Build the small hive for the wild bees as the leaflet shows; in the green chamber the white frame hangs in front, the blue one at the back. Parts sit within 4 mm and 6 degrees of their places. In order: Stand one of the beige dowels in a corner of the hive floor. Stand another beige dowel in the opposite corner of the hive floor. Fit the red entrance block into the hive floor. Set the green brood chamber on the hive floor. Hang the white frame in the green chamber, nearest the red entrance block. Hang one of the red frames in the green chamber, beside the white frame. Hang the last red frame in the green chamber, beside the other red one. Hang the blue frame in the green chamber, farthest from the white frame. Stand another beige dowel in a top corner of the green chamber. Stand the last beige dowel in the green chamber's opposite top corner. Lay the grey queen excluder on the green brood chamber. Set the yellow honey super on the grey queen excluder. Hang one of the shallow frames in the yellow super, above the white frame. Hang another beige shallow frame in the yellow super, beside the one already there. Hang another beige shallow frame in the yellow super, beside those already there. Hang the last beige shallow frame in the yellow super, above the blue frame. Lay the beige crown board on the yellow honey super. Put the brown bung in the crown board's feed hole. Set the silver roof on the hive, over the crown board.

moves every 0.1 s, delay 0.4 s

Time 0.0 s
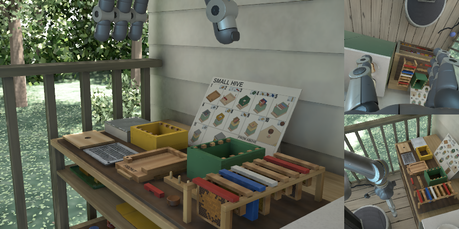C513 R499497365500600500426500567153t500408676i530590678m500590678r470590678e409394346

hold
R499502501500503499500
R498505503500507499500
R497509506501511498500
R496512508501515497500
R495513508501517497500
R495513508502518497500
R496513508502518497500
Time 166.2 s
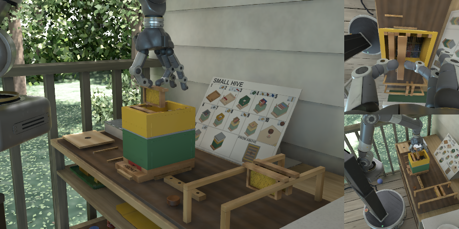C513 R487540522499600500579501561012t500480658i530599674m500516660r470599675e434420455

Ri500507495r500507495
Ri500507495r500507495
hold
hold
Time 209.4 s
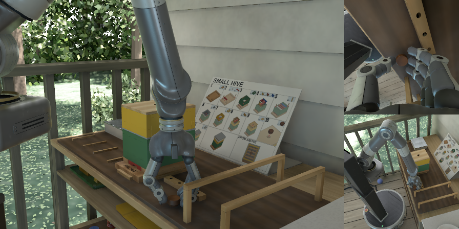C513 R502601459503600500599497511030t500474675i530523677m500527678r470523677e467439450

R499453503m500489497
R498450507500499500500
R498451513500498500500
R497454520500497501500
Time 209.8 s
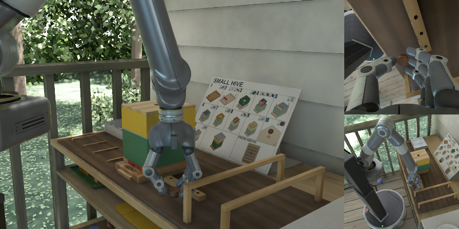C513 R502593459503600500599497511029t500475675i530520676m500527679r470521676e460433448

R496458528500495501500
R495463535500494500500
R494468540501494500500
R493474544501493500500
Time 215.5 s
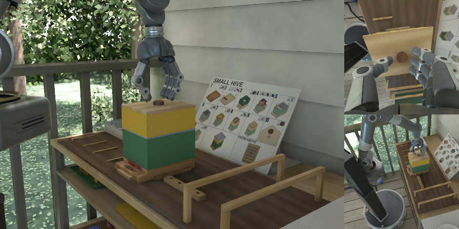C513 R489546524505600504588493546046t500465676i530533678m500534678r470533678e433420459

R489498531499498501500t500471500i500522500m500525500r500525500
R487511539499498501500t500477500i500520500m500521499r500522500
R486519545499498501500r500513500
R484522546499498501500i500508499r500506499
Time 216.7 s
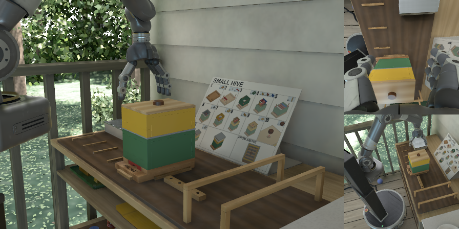C513 R474552566502600501585498552144t500415676i530583678m500582678r470583678e442433483

R484522545500497500500
R484522546501497501500
R485522546501498501500
R486523545500498500500
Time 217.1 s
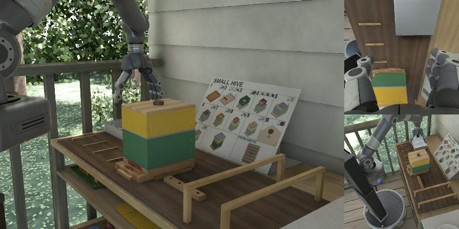C513 R466562587501600500583499555145t500415676i530583678m500582678r470583678e443446499

R485524543500497500500
R488526535
R493527524501499500500
R497523513
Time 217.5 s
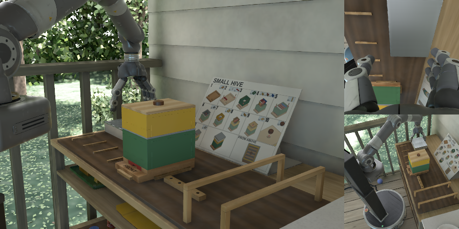C513 R459572607499600499581501558145t500415676i530583678m500582678r470583678e441464515

R499516505
R500509501
R501504500
hold
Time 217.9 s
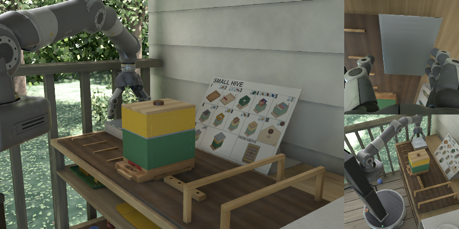C513 R454584620499600498580502560145t500415676i530583678m500582678r470583678e435486527

hold
hold
hold
hold
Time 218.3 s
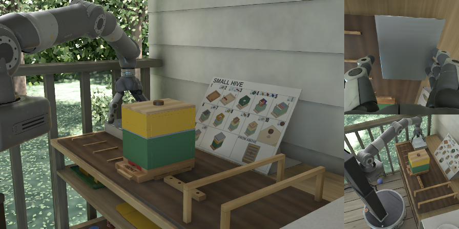C513 R454587621499600499580501561145t500415676i530583678m500582678r470583678e434490529

Ri500503499m500503499r500503499
Ri500507498m500507498r500507498
Ri500507498m500507498r500507498
Ri500507498m500507498r500507498
Ri500507497m500507497r500507497
Ri500507497m500507497r500507497
Ri500507497m500507497r500507497
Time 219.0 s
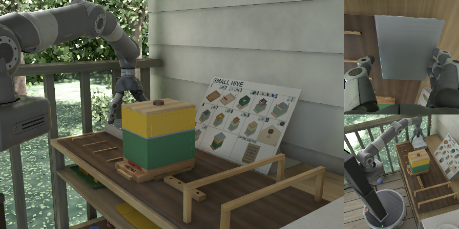C513 R454587621499600499580501560149t500415676i530587677m500587677r470587677e435490528

Ri500507497m500507497r500507497
Ri500506497m500506497
Ri500505498m500505498r500505498
Rm500504498
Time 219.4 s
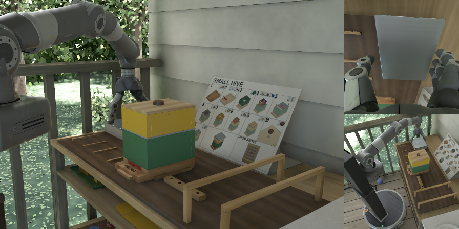C513 R454587621499600499580501560153t500415676i530596674m500595674r470596673e435490528

Ri500503499m500503499r500503499
R500501500i500503499m500503499r500503499
R500504501i500503499m500503499r500503499
R500509501i500503498m500503498r500504498
R500516501i500504498m500503498r500504498
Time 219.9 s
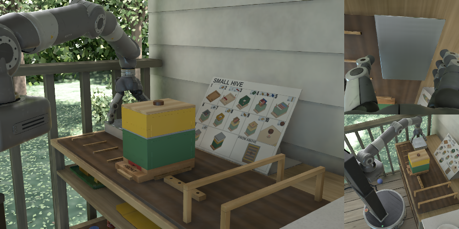C513 R454587621499600499580501560153t500415676i530604670m500603670r470603670e435490528

R501520501r500504498
R501517500r500503498
R500511500i500503499m500501500r500503498
R500505500i500503498r500503498
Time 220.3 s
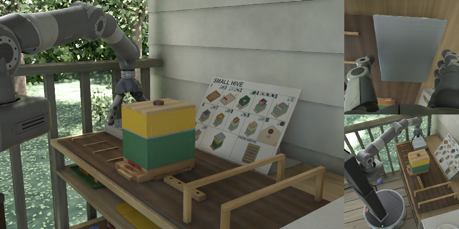C513 R454590621499600499580501561153t500415676i530608668m500607669r470608669e434491529

R500503500i500504498m500501500r500502499
R500502500i500504497m500502499
Ri500504497r500502499
Rm500503499
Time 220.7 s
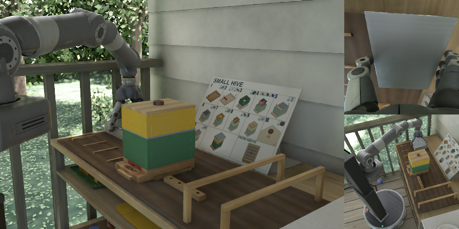C513 R454597621499600499580501560153t500415676i530613666m500609667r470612666e434497530

Ri500501499m500502499r500502499
Rm500503498r500502499
Rm500504497r500502499
Ri500469515m500473512r500470514
Rt500508499i500461515m500464513r500461514
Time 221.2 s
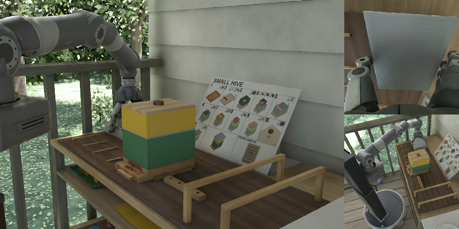C513 R454597621499600499580501560153t500415676i530617663m500613666r470615664e434497530

Rm500472511r500471511
Rt500506503i500492505m500492505r500493504
Rt500520509i500495505m500494505r500496505
R498500500t500530510i500490506m500490505r500491505
R499500500t500534509m500487505r500488505
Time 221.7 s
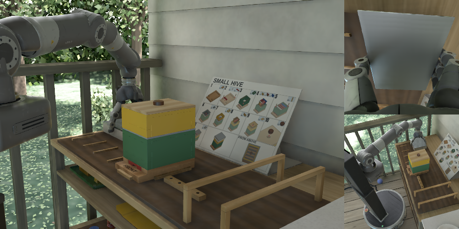C513 R454597621500600500580501560153t500409673i530593674m500593674r470593674e434497530

R501496500t500531508
R501489500m500487505
R501475500r500487505
R501462499e503479495
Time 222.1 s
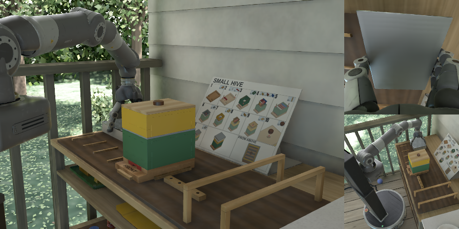C513 R453597621500600500580500560153t500409674i530595675m500595676r470595676e434496530

R501453498t500532507m500487505r500488505
R501449496500502500500
R501448491500504500500
R503449485499506500500t500532507i500487505m500487505
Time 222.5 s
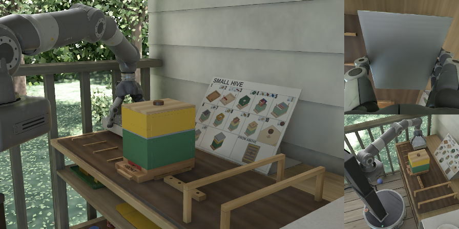C513 R454590621499600500580501561153t500409675i530596675m500595675r470595675e434493529

R506453477499510501500
R509459470499513500500
R510465464499516500500
R510472461500517500500i500487506m500487506r500487506
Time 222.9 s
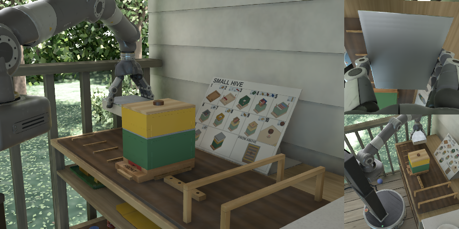C513 R454568618500600500582500557153t500411675i530597675m500596675r470597675e435478525

R511479460500518500500e504463467
R511483459499518501500t500532507r500487505
R511485459499517501500
R511486459499518500500
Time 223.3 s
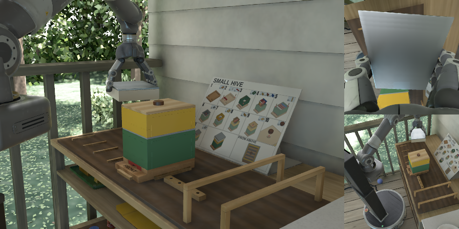C513 R458551605499600500592500538153t500411675i530597674m500597674r470597675e436458514

R510486459499518500500
R510486460499517500500
R511486460499517500500
R511486460499518500500
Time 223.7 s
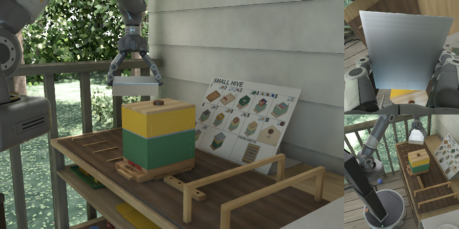C513 R464544587499600501599500512153t500413676i530599674m500599674r470598674e437442499

R511485460499518500500
R510485460499517501500
R511486460499517501500
R511486460499517500500
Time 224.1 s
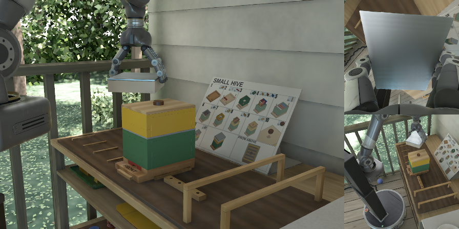C513 R469538569500600501599500484153t500413676i530599674m500599674r470598674e434431486

R510486460499518500500
R510486460500518500500
R511488460500517500500
R511491461499517500500
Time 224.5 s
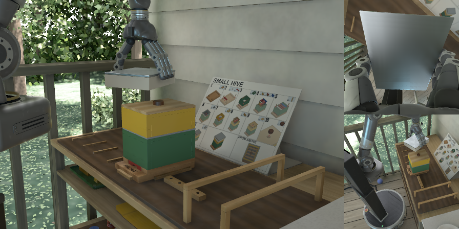C513 R474532551499600501590501457153t500413676i530599674m500599674r470598674e429424475

R510501465499516500500
R508511470499513500500i500486506m500486506
R506522478499509500500
R504527486499506500500
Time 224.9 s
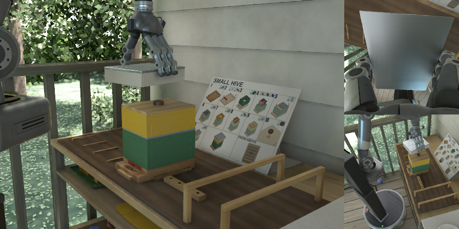C513 R479527534500600501575501434153t500413676i530599674m500599674r470598674e423418463

R501523493
R500515497500501500500
R500507499
R500503500
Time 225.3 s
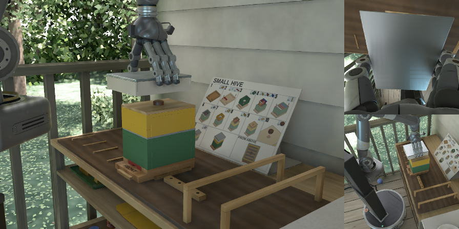C513 R482534522499600501562501422153t500413676i530599674m500599674r470599674e421417459

hold
hold
hold
hold
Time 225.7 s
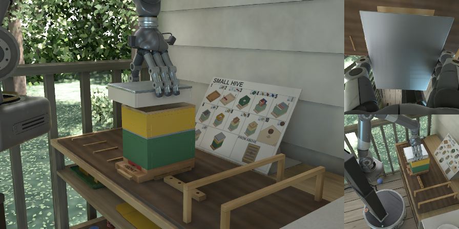C513 R483540520499600501561501420153t500413676i530599674m500599674r470599674e424418461

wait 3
R504500503i500487505r500486506
R509500507500500499500
R514502510e512504506
R515503511501499499500
R511506507
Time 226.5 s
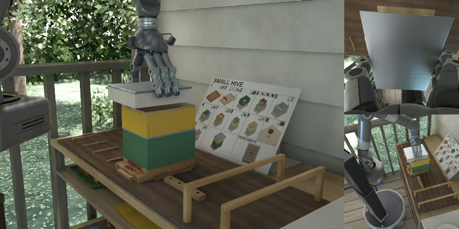C513 R482540521499600501561501421153t500413676i530599674m500599674r470599674e424418461

R504509503500500499500
R500510501
R500510500
R500511500
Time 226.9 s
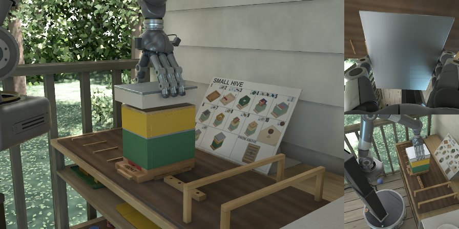C513 R488541525500600501561501421153t500413676i530599674m500599674r470599674e428420464

R500512500
R499509500
R499505499
R500501499
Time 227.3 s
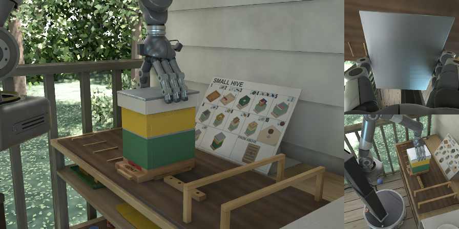C513 R489546526501600501561500421153t500413676i530599674m500599674r470599674e431421467

hold
hold
hold
R500500500t500525506i500489505m500488505r500489505
